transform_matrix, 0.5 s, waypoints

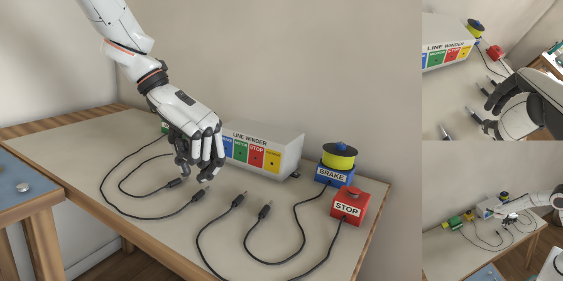R 571 -98 76, 0 0 -100, 0 -100 0, 18, tips 21 47 177, 33 86 178, 9 87 178, -14 57 94, -31 56 85. Base. Camera 28 -303 384, 88 27 -38, 31 -95 3
matrix: 1.000 0.004 0.001 0.571 0.004 -1.000 0.002 -0.098 0.001 -0.002 -1.000 0.076; gripper: 0.018; thumb: 0.021 0.047 0.177; index: 0.033 0.086 0.178; middle: 0.009 0.087 0.178; ring: -0.014 0.057 0.094; little: -0.031 0.056 0.085
base: 0.000 0.000 0.000

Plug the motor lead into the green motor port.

matrix: 0.977 -0.213 0.002 0.572 -0.213 -0.977 0.001 -0.101 0.002 -0.002 -1.000 0.058; gripper: 0.020; thumb: 0.021 0.046 0.177; index: 0.033 0.087 0.178; little: -0.030 0.056 0.085
